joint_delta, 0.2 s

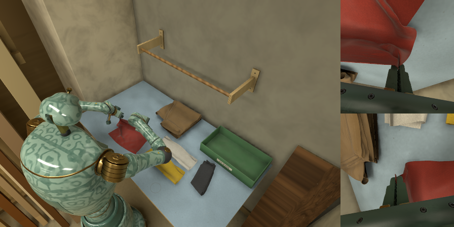R joints 58 22 -67 103 64 -111 12, 530 -76 84, 51 -1 -86, -86 0 -51, 2. L joints 71 39 -82 107 67 -92 -86, 540 162 85, 52 1 -86, 7 100 6, 3. Torso joints 351. Base. Camera -227 -674 1158, 62 34 -70, 46 -89 -2

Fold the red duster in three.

R478510487524473501518501 L476512494526471500543499 B500500500
